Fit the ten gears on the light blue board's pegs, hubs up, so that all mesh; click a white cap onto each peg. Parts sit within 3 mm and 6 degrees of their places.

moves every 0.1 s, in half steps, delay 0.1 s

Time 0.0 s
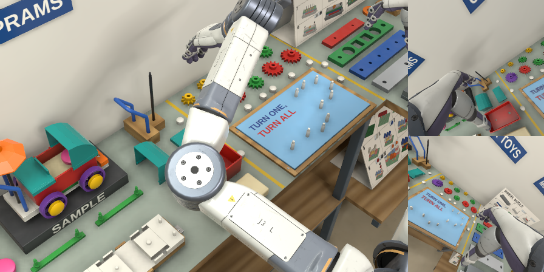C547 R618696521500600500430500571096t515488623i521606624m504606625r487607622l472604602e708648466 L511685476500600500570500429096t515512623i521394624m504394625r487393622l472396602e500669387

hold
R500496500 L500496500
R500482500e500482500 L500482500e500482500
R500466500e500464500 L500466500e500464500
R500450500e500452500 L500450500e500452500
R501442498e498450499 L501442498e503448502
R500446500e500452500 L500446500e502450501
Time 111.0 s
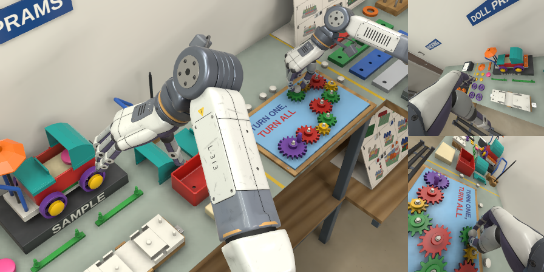C547 R572755539500600500406500465008t515531624i515562625m507545562r490543556l478542551e655706499 L478663392500600500600500491096t515512623i521394624m504394625r487393622l472396602e528646317

hold
R500500500t501505499i501495499
Rt500499500i500499500
Rt500498500i500502500
R500498500t500496500i500504500
R500488500t500494500i500507500m500500502r500499502l500499501
R496476502500498500500t500495500m500497504r500496504l500500503
R478468511500492500500t500498500m500499508r500499505l500499504
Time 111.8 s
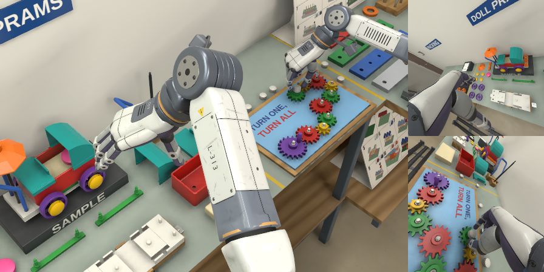C547 R572754539500600500406500465016t515525624i515568626m507545563r490542557l478541552e655706500 L478663392500600500600500491096t515512623i521394624m504394625r487393622l472396602e528646317

R458470523500482500500m500499507r500499503l501497504
R444484532500472500500m500500506r500501504l501498505
R437498534500466500500m500500504r500500504
R445520530500464500500
R457536525500464500500r500500502l500500501
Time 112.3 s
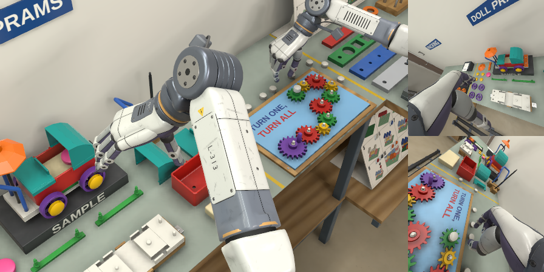C547 R560750545500600500415500447018t515524624i515570626m507543573r490541564l479539558e643700508 L478663392500600500600500491096t515512623i521394624m504394625r487393622l472396602e528646317

R478540515500470500500
R489532507500478500500r500499501
R499520502500488500500r500499501l501500501
R500510500
hold
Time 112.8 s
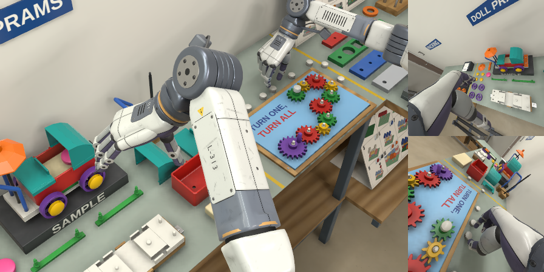C547 R556757548500600500428500431018t515524624i515570626m507543574r490540566l479539560e628698512 L478663392500600500600500491096t515512623i521394624m504394625r487393622l472396602e528646317

R500502500
R500502500
hold
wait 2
R500514500
R500528500502500501500t500505500i500494500
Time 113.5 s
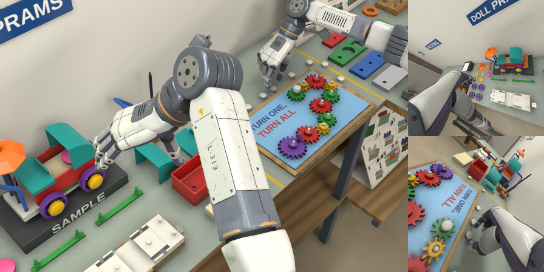C547 R556758548500600500427500431018t515524624i515570626m507543574r490540566l479539560e627698512 L478663392500600500600500491096t515512623i521394624m504394625r487393622l472396602e528646317

R500532500
R500526500i500494500
R500516500t500504500i500494500
R500510500i500494500
Rt500500499i500498499
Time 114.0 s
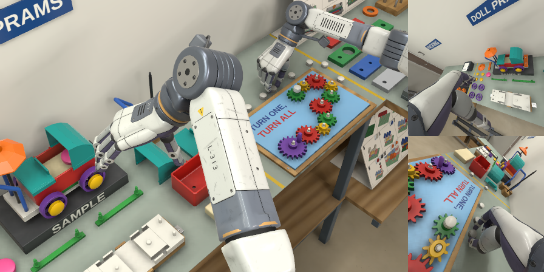C547 R556764548500600500427500431009t515529624i515563626m507543574r490540566l479539560e626701511 L478663392500600500600500491096t515512623i521394624m504394625r487393622l472396602e528646317

Rt500505499i501494498r500500499l500500499
Rt501509498i502490497m500500497r500500497l500500497
R502500501t501512497i502489497
R503492500m500500497r500500497l501500497
R501480498t501512497i501489497m500500497r500500497l501501497
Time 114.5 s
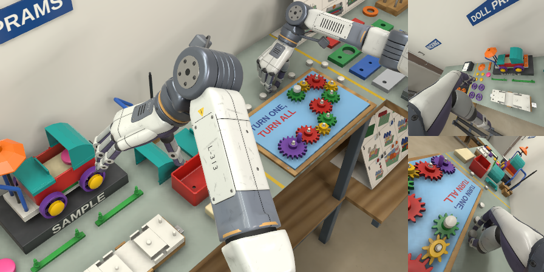C547 R556764548500600500427500431007t515530624i516561625m507543571r490540563l479539557e626701511 L478663392500600500600500491096t515512623i521394624m504394625r487393622l472396602e528646317

R503460500500506500500m500500497e521480512
R507442501500512500500m500500497r500500497l500500498e538472510
R521430499500518500500m500500497l500500498
R535430497500522500500m500500497r500501497l500500498
R554444497500524500500
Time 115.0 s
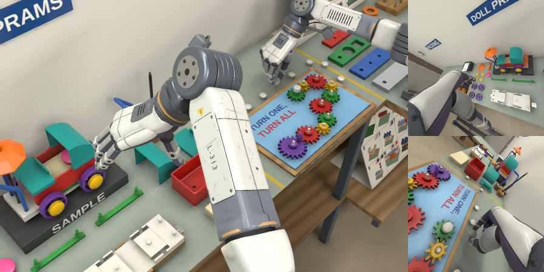C547 R558753548500600501423500436007t515530624i515561626m507544567r490540559l479540554e633696512 L478663392500600500600500491096t515512623i521394624m504394625r487393622l472396602e528646317

R570462499498524499500m500500497l500501498
R580484500498524499500m500501498r499501499
R577498500500524500500
R555512498500520500500
R528516500500516500500m500501499r500501499l500501500
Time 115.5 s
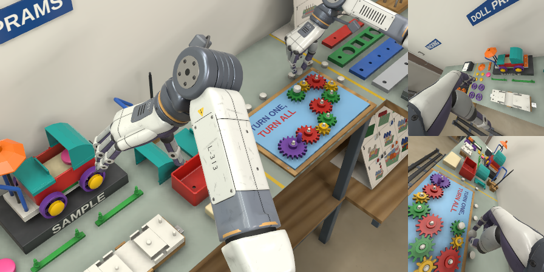C547 R574745548500600500411500454008t515530624i515561626m507544563r490541557l478541551e651699506 L478663392500600500600500491096t515512623i521394624m504394625r487393622l472396602e528646317

R508516499
R502512501
hold
hold
hold
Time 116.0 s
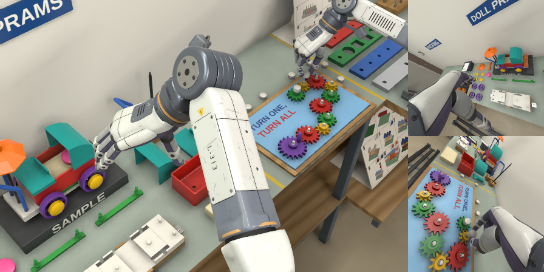C547 R578748548500600500408500460008t515530624i515561626m507545563r490542556l478542551e655702503 L478663392500600500600500491096t515512623i521394624m504394625r487393622l472396602e528646317

R497504500
R494508501
R497518500
R500526500
R500528500
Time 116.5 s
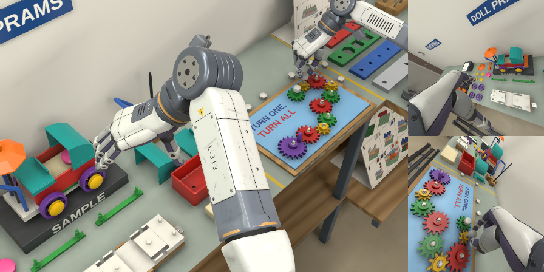C547 R577750548500600500408500460008t515530624i515561626m507545563r490542556l478542551e654702503 L478663392500600500600500491096t515512623i521394624m504394625r487393622l472396602e528646317

R500524500
R500516500
R500510500
hold
R500504500
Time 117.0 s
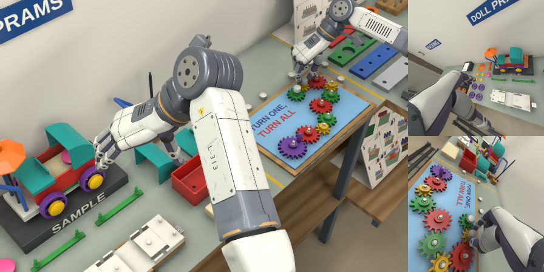C547 R577755548500600500408500460008t515530624i515561626m507545563r490542556l478542551e653704502 L478663392500600500600500491096t515512623i521394624m504394625r487393622l472396602e528646317

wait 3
R500502500t501506499i501494499
Rt501500500i500499500
Rt500498500i500502500e503494502
R499500502t500496500i500504500
R498494506t500493500i500509500m500500502r500499502l500499501
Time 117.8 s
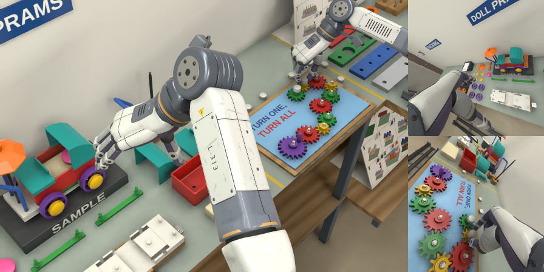C547 R577755548500600501408500460010t515528624i515562626m507545562r490542556l478542551e654703502 L478663392500600500600500491096t515512623i521394624m504394625r487393622l472396602e528646317

R496486515i500508499m500497504r500497503l500500503
R492486527503492502500t500498500i500504499m499499506r500499506l500499503
R487492538506484505500t500501500m499500506r500500504l501497504
R485498544511476509500m500500506r500500503l501498505
R484502546514472508500m500500505r500500502l500500503
